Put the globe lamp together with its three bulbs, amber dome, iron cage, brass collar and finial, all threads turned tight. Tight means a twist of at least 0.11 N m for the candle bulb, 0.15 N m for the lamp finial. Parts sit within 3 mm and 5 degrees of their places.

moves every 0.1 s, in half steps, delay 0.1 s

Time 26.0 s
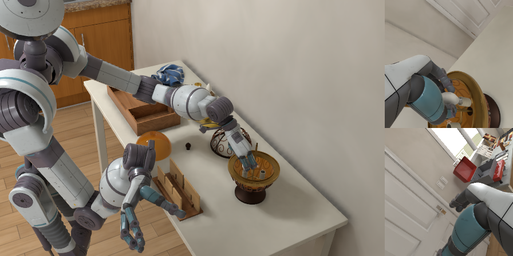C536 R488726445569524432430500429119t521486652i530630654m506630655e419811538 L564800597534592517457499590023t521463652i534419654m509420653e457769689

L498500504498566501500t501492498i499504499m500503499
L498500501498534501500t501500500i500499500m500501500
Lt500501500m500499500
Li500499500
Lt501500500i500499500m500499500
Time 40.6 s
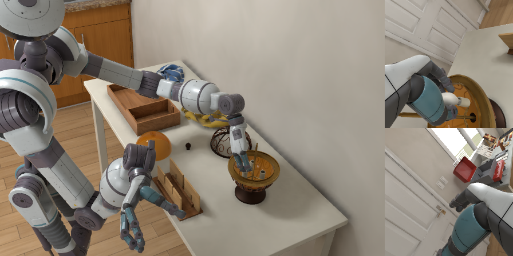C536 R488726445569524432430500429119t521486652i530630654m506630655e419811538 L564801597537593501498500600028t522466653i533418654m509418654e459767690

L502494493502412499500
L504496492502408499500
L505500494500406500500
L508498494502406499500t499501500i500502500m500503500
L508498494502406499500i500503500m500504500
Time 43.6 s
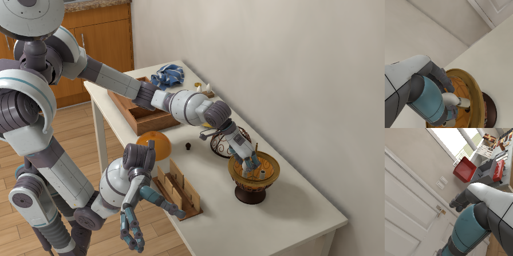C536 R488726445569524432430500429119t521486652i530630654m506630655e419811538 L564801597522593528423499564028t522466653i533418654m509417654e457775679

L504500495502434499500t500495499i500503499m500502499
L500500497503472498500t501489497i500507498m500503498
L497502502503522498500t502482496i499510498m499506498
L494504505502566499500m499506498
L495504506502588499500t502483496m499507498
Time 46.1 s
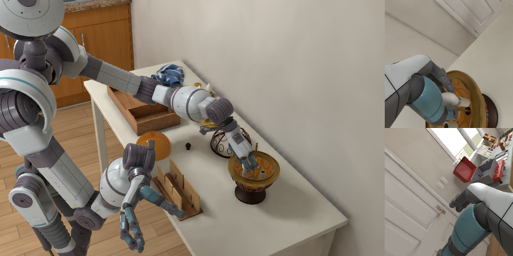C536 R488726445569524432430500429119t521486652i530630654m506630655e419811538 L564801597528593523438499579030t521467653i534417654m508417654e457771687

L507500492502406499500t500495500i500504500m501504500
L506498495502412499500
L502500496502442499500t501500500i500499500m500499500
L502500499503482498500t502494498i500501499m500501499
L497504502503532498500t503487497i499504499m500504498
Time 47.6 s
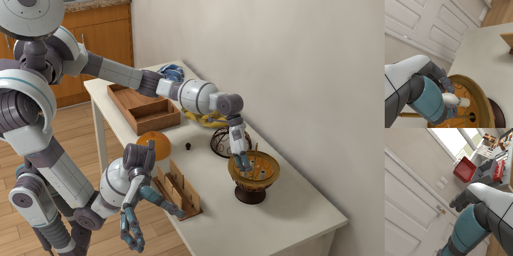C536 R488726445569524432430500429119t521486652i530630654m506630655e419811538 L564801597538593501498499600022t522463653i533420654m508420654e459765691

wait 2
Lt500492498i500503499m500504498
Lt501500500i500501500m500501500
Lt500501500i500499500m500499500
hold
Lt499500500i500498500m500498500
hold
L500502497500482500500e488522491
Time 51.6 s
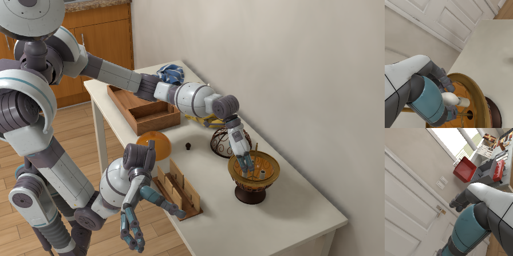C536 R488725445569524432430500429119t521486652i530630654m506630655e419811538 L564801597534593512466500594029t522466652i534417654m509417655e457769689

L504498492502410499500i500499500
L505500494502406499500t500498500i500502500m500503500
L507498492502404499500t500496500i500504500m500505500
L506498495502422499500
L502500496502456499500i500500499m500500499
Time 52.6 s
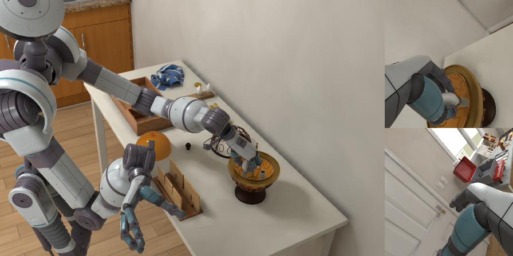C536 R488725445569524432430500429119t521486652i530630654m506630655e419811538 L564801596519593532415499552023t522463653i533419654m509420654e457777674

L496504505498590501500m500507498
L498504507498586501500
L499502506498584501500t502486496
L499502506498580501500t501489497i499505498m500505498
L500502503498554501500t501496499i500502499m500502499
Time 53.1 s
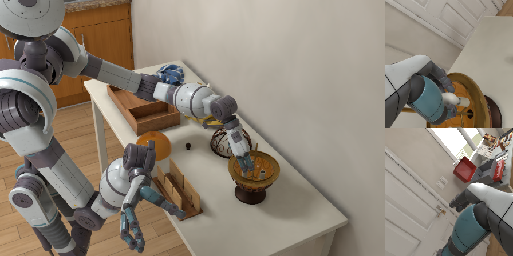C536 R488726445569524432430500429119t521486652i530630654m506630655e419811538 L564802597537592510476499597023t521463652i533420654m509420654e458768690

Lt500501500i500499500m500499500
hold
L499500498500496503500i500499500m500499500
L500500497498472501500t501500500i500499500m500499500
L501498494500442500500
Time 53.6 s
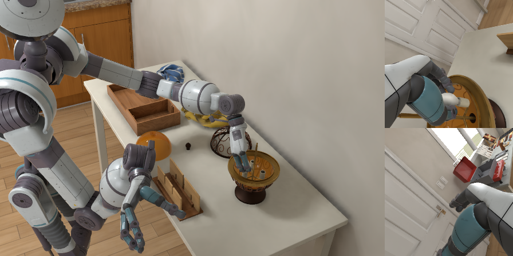C536 R488726445569524432430500429119t521486652i530630654m506630655e419811538 L564802597537593500500500600026t521466653i533419654m509419654e460765690

L499498493500422500500
L501494492500416500500
L504496492500412500500
L505498494500408500500
L508498494502406499500t500498501i500500501m500499501
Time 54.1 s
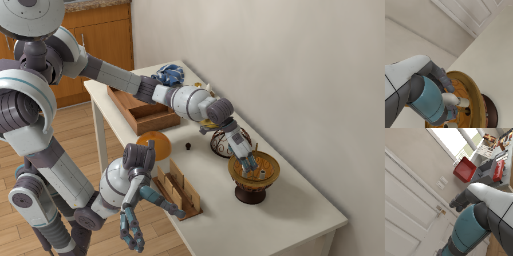C536 R487725445569524432430500429119t521486652i530630654m506630655e419811538 L564801597528593522440499580027t522466653i533418654m509417654e457771686

L508500494502404499500t500501501i500502501
L506498495503420498500i500503500
L502500496503456498500t500497499i500501499m500502499
L500500500503502498500t501490497i500503499m500505498
L496502505502550499500t501483496i499505499m500508498
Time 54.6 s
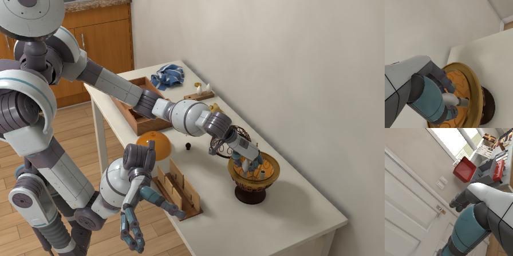C536 R488726445569524432430500429119t521486652i530630654m506630655e420811538 L564801596509593535403499526028t522467654i533419655m509416655e460776666

L495504509500580497500t501486496i499504499m500505498
L495502509499592498500t500486496i499504499m500505498
L497502510499594498500t499485496i499505498m499507497
L499502508497592500500i499506498
L501500507498588501500
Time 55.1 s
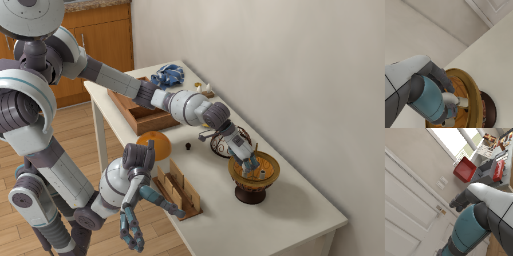C536 R487725445569524432430500429119t521486652i530630654m506630655e419811538 L563802596526593527430499572023t523462652i533420654m509418654e457773684

L502500506498584501500
L502500506498578501500
L502500503497552500500
hold
L503498498498504501500
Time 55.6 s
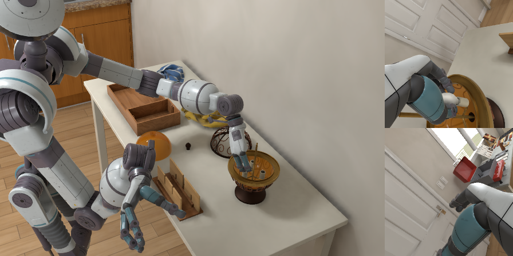C536 R488725445569524432430500429119t521486652i530630654m506630655e419811538 L563802598538593503496499600022t523463653i533420654m508419654e460764691

hold
hold
Lt499488497i500505499m500506498
Lt499496499i500502500m500502499
Lt500501500i500499500m500499500
L502500499
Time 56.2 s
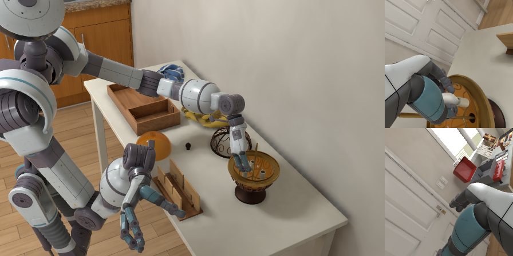C536 R488725445569524432430500429119t521486652i530630654m506630655e420811538 L564802597537593500500500600024t523463653i533420654m508419654e460764691

Lm500499500
Lt499500500i500499500m500499500
L500500497500496500500
L500500497500472500500e486526488
L501500494501442502500e477542483
L499498493501422502500m500501500
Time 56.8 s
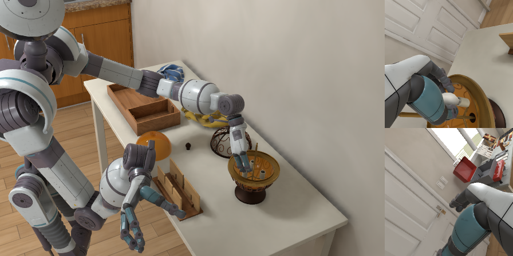C536 R488726445569524432430500429119t521486652i530630654m506630655e419811538 L564802597537593503493500600027t523466653i533418654m508417654e459766690

L502496493500414500500t500499499
L505494494499412498500i500501500
L505498494499410498500
L506498495502406499500t499502501i500498501m501502501
L506500495503404500500t499501500i500499500m501499500
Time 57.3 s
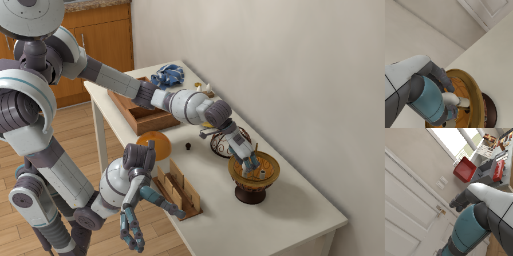C536 R488726445569524432430500429119t521486652i530630654m506630655e419811538 L564801597525593526428500569027t522465652i533418654m508418654e456775680

L506498495504422499500t500494499i500503499m500502499
L504498495503456498500t501485497i499508499m500506498
L500500500503502498500t501483496i499508499m499508498
L496504505502550499500i499506499
L495506506500582497500t502483496i499507498m500507498
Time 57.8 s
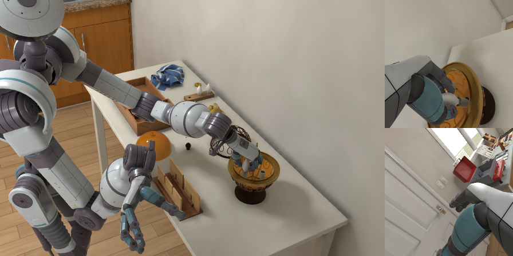C536 R488726445569524432430500429119t521486652i530630654m506630655e419811538 L564801596508593535403500524024t521464653i533420654m509420654e458778665

L493506508499592498500
L496504508500594500500
L498504507500592500500m500508497
L499504508498590501500
L499504508498586501500t502485496m500507497
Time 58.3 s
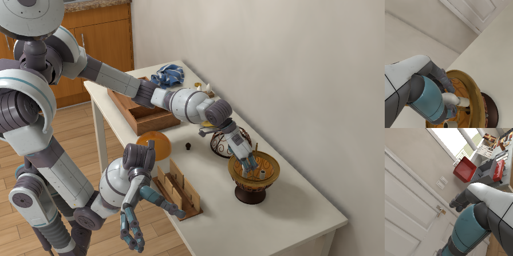C536 R488726445569524432430500429119t521486652i530630654m506630655e419811538 L564802597532592520449499586023t521463653i533420654m509420654e456773686

L501504507498578501500t502489497i500505499m500505498
L501502504498550501500t500496499i500502499m500502499
L501502502497522502500t500501500i500499500m500500501
Lm500499500
L500502500i500499500
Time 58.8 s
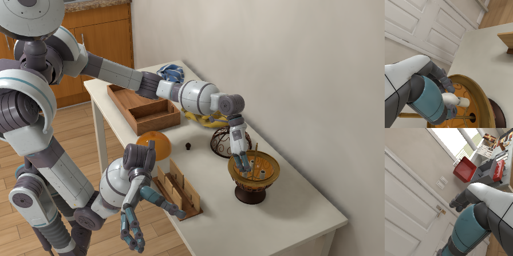C536 R488726445569524432430500429119t521486652i530630654m506630655e419811538 L564802597537593500500500600024t521465653i534420654m509419654e459766690

Lt500501500i500499500m500499499
Li500498500m500498500
Lt500501500m500498500
L500500500500494500500t500501500
L500500497500468500500
L499498496501440502500
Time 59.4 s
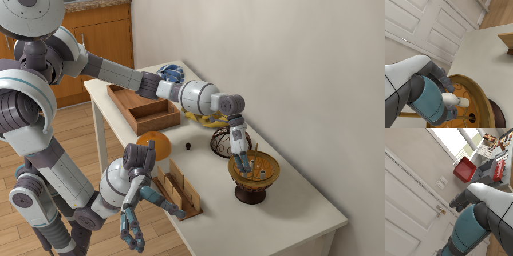C536 R488726445569524432430500429119t521486652i530630654m506630655e419811538 L564802597537593501496500600029t521467653i534417654m509416654e459766690

L499496493500422500500
L501496492500416500500t501501500
L503498490500412500500
L504498492502408499500
L507500492502406499500t500496500i500499500m500503500
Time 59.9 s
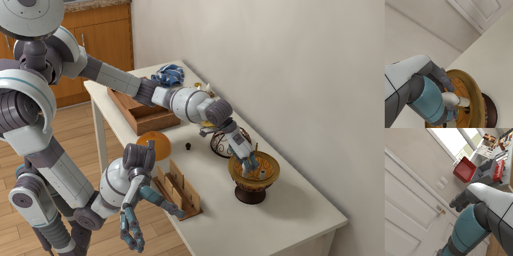C536 R488725445569524432430500429119t521486652i530630654m506630655e419811538 L564802597528593522439499579030t521467653i534417654m509416654e457772685

L508500494502404499500m500504500
L505498496502424499500t500496500m500504500
L501500494503460498500t500499500i500501500m500499500
L499502498503508498500t501493498i500504499m500501499
L495506504502554499500t502486496i499507499m500504498
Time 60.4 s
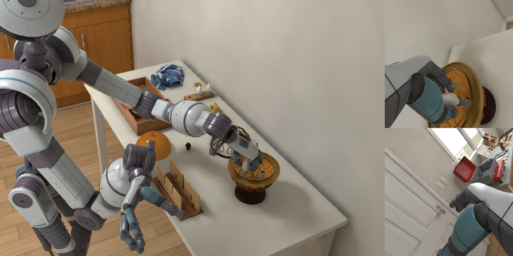C536 R488726445569524432430500429119t521486652i530630654m506630655e419811538 L564801596508593535403500524027t521466653i534416654m509420654e459777666

L493506508502584499500t502483495i499507498m500506497
L495504509500594500500i499505499m500506498
L498504507497594500500i499506499m500508498
L498504507497590500500
L498502507498586501500
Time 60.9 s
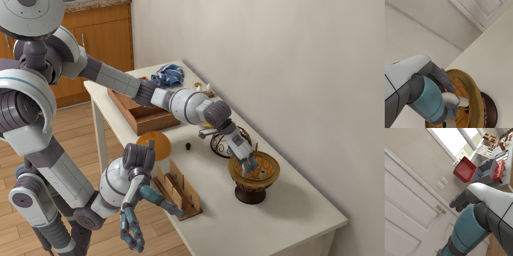C536 R488725445569524432430500429119t521486652i530630654m506630655e419811538 L563802597531593522444499583023t522463652i533420654m509419654e456773684

L501502507498584501500
L502502506498578501500t500489498i500504499m500506498
L502502503498550501500t500496499i500501499m500502499
Lt500500499i500499500m500499500
Lt500500499
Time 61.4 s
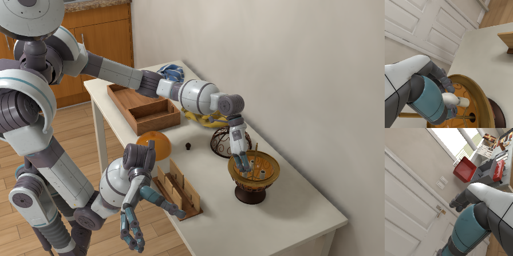C536 R488726445569524432430500429119t521486652i530630654m506630655e419811538 L564802597538593501500500600024t522464653i533420654m509419654e459765691

L500502497498496501500t500501500i500499500m500499500
L500500497498468501500i500499500m500499500e484532489
L499500496501436502500e475546484
L499498493501418502500
L504490492502414499500
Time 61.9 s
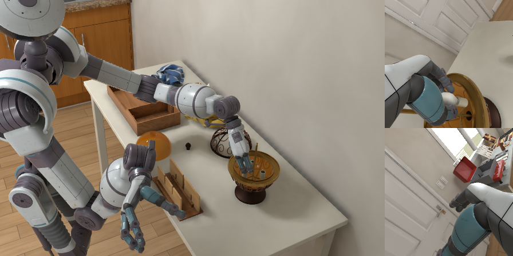C536 R488726445569524432430500429119t521486652i530630654m506630655e419811538 L564803597535593508478500598027t522466652i533418654m509417654e457770689

L504496492500412497500
L505500494500408497500t500502501i500499501
L506500495500404500500i500502501m500503501
L508498494502404499500i500504500m500504500
L505498494502428499500t500495499i500502499m500502499
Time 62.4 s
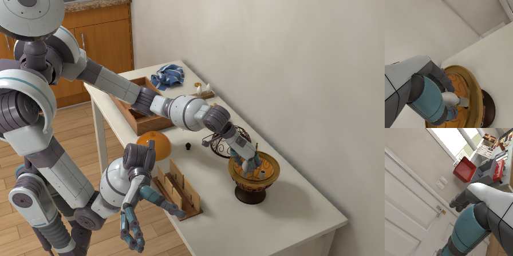C536 R488725445569524432430500429119t521486652i530630654m506630655e419811538 L564802597516594531411500546029t522467653i534418655m509419655e456778674

L500498497503464498500t501488497i499504498m500503498
L498500504503512498500t501482495i499506498m499506497
L496504505503558498500i499507498m499507497
L495504506502586499500t501484496
L493502508500594500500
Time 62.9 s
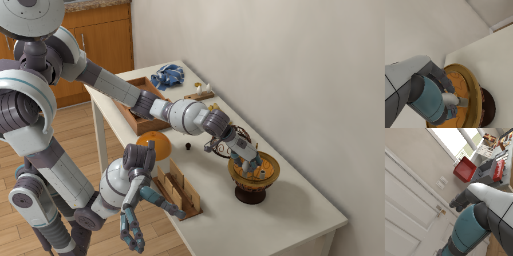C536 R488725445569524432430500429119t521486652i530630654m506630655e419811538 L564802596518593533412500548023t522464652i533420654m508420653e457779669

L496502508498594501500
L498502507498594501500
L499502508497590500500
L499502508497586500500
L501500507498572501500
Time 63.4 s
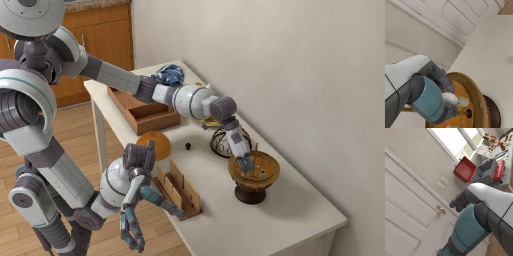C536 R488726445569524432430500429119t521486652i530630654m506630655e419811538 L564802597537592511474499597022t522463653i533420654m508420654e456771688

L501500502498542501500
L502500499498516501500
Lt498486496i499508498
hold
Lt499492498i499505499m500504499
Lt500499500i500501500m500501500
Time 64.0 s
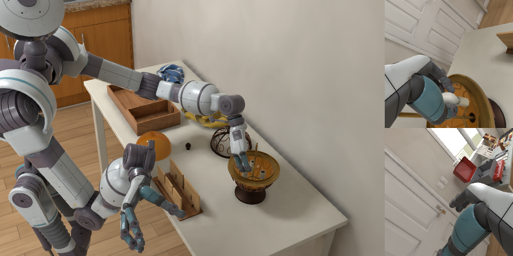C536 R488726445569524432430500429119t521486652i530630654m506630655e419811538 L564802597537593500500500600023t523463653i533420654m508420654e459767689

Lt500501500i500499500m500499500
hold
L500502500i500499500m500499500
Lt500500499i500499500m500499500
L500500500500488500500i500499500m500499500
L500498497501458502500t500499500
L499498493500432503500
L499496493500418500500i500501500
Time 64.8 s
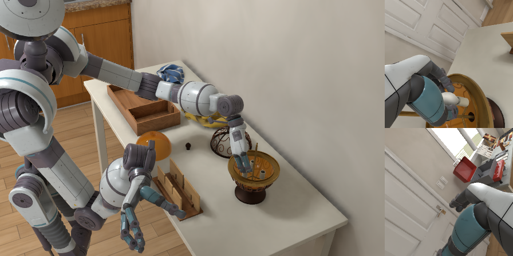C536 R488726445569524432430500429119t521486652i530630654m506630655e419811538 L564802597536593505488499599027t523465652i533417654m508418654e458768689

L501496492499414498500
L504496492500412497500
L504498492500408500500t498501500i500499500m501500500
L508498494502406499500t498502500m501503500
L508500494502408499500t499497500i500501500m501501500
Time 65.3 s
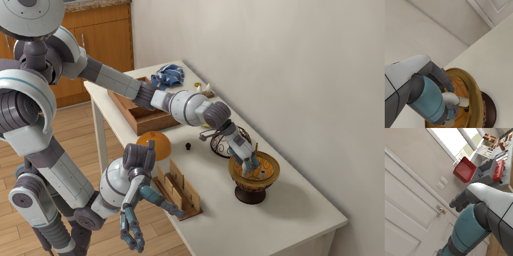C536 R488726445569524432430500429119t521486652i530630654m506630655e419811538 L564802597525593526429500570027t523465653i534418654m508418654e457775679

L504500495502436499500t500490498i499505499m500503499
L500500497t501483496i499508498m500505498
L498502501503522498500
L495506504503564498500t502484496i499507499m499506498
L494506505502588499500
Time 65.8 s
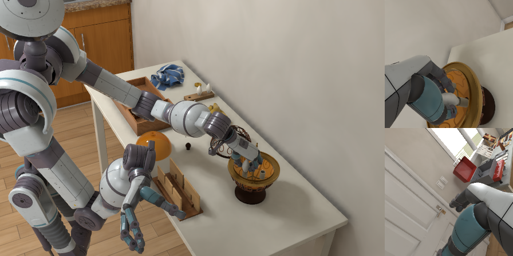C536 R488726445569524432430500429119t521486652i530630654m506630655e419811538 L564802596511593535405500530023t521464653i533420654m509420653e458778667

L495506506500596500500i499508498
L496506505498594501500t498487496m501506498
L498504504497590500500i499510497
L499504506497586500500
L502504509498586501500t494487496i499506498
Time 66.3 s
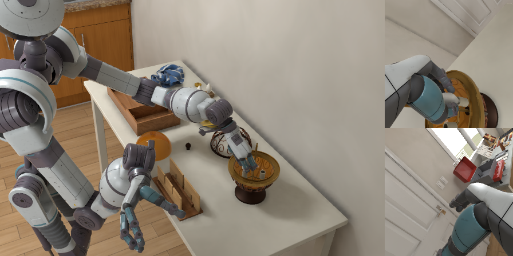C536 R488726445569524432430500429119t521486652i530630654m506630655e419811538 L563802597533593518454499589021t526462652i533420654m508419654e456772687

L503502508498572501500
L507502502497542500500t492488497i500504499m500509497
L506502501498516501500
Lt489489497m500509496
hold
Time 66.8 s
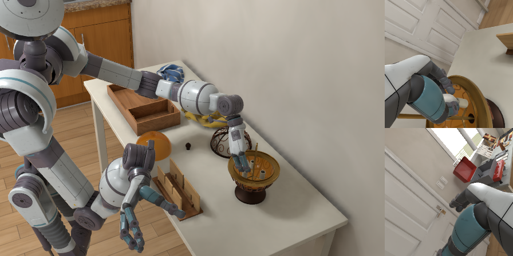C536 R487725445569524432430500429119t521486652i530630654m506630655e419811538 L563802597537593501499500600019t528460652i533423653m509418655e459766691

Lt493494499i500502500m500506498
Lt499499500i499500500m500501500
Lt500501500i500499500m500499500
hold
Lt499501500i500499500m500499500
Li500499500m500499500
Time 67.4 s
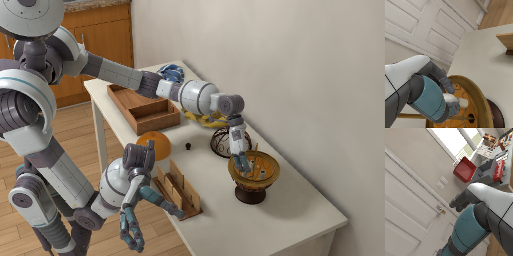C536 R488726445569524432430500429119t521486652i530630654m506630655e419811538 L563802597537593500500500600022t530462652i534421654m509417655e459766690

Li500498500m500498500
Lt499500499
L502498499500488500500m500499500
L502496496500458500500t498500499
L499496493500432500500
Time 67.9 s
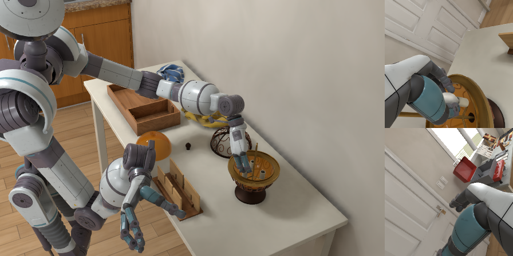C536 R488726445569524432430500429119t521486652i530630654m506630655e419811538 L564802597537593501497500600026t529463652i534419654m509415655e459766690

L499496493500420500500t492504501i500497501m500503500
L501496492500414500500t493504501m500505500
L504498492500410500500t495504501m500505500
L504500495502430499500t499501501i499500500m500501500
L502500499502466499500t501491498i499505499m500503498
